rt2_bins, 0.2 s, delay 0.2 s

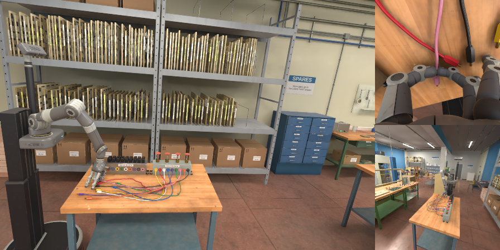R 475 -50 8, -7 -2 -100, -43 -90 5, 0, tips 0 -13 158, 30 109 169, 0 7 160, -30 106 172. Base. Camera 862 -1673 925, 18 95 -24, 98 -17 8

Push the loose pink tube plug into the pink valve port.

0 128 127 141 128 128 128 255 128 127 128 128 127 129 128 131 130 128 128 128 128 128 128
